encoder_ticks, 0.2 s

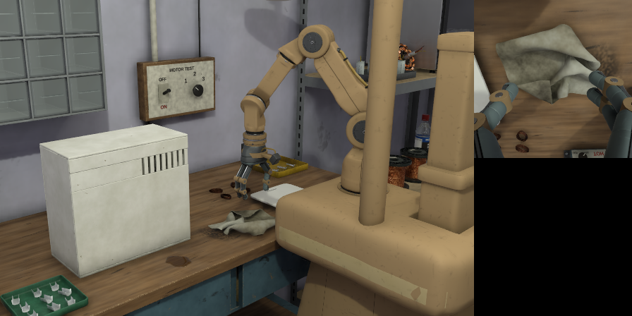R joints -26 26 118 -11 41 -74, 307 124 110, 0 0 -100, 0 100 0, 69, tips 0 -42 122, 10 41 123, -10 41 123. Torso joints 459. Camera -624 1014 578, 72 -64 -28, -67 -75 0
1748,2349,3391,1926,2517,1203,69,0,-42,122,10,41,123,-10,41,123,459

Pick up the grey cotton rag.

1758,2416,3358,1937,2477,1205,63,0,-39,122,10,39,123,-10,39,123,459
